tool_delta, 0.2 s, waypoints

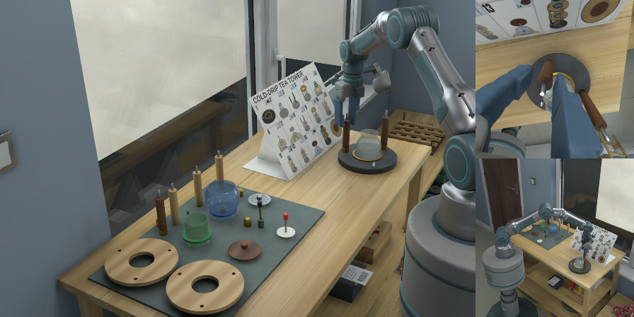R 352 812 1807, 0 100 1, 87 0 49, 36. Base. Camera 946, -2 46 89, 100 4 0

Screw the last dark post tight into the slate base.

R499494454500500499500
